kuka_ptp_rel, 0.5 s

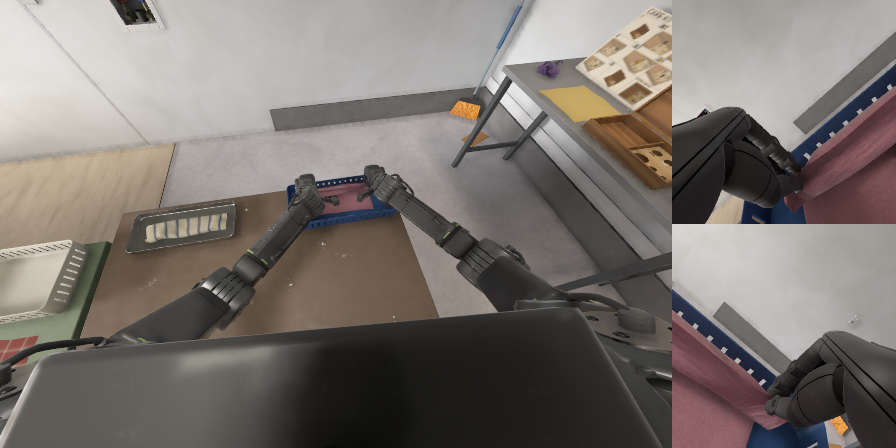R joints 31 26 -48 75 -1 -36 51, 638 -160 69, 34 3 -94, 94 8 34, 0, tips 13 30 105, 18 41 105, 7 42 106, -11 38 102, -23 39 92. L joints 27 3 -42 70 -27 -52 61, 618 40 68, 34 3 -94, -94 -9 -34, 0, tips 13 -29 104, 18 -40 105, 3 -39 106, -11 -38 103, -23 -40 92. Torso joints 839. Base. Head -5 60. Camera 120 -7 691, 49 -4 -87, -8 -100 0

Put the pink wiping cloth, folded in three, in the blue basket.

R: PTP_REL {A1 0.45, A2 2.03, A3 -4.54, A4 0.71, A5 9.84, A6 -5.84, A7 -2.91}
L: PTP_REL {A1 -2.19, A2 -0.28, A3 0.69, A4 0.52, A5 8.31, A6 -4.95, A7 -5.39}
